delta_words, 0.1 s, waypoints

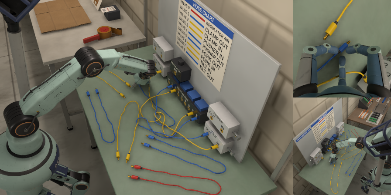R -56 1087 1255, -24 81 53, 62 -29 73, 22, tips 0 -19 132, 16 9 132, -16 10 132. Base. Camera 1105, 0 70 72, 100 0 0

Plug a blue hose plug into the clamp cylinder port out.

R down 8 away 1 open 1t500500500i501500500m499500500 B500500500
